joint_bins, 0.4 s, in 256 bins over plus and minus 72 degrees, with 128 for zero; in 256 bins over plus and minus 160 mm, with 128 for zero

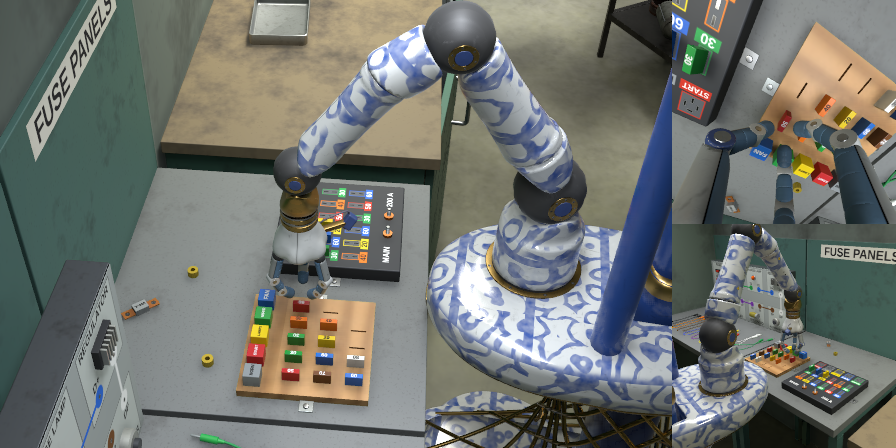R joints -25 26 -12 119 9 37 -90, 439 100 74, -1 0 -100, -12 99 0, 26, tips 0 -21 147, 18 11 147, -18 11 146. Torso joints 518. Base. Camera 181 1155 1212, 14 -72 -68, -98 -20 1

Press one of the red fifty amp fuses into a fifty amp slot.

128 132 129 128 129 124 128 48 128 128 128 128 128 128 127 128 128 128 128 128 128
